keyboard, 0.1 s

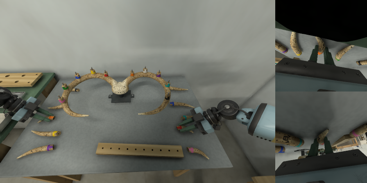R 221 520 256, -75 67 -4, 6 0 -100, 19. L -474 520 313, 59 81 2, -3 0 100, 19. Base. Head 0 46. Camera 535, 0 72 70, 100 0 0

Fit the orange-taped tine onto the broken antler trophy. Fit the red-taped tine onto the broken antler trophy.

R> r7 x18 L> r10 x18
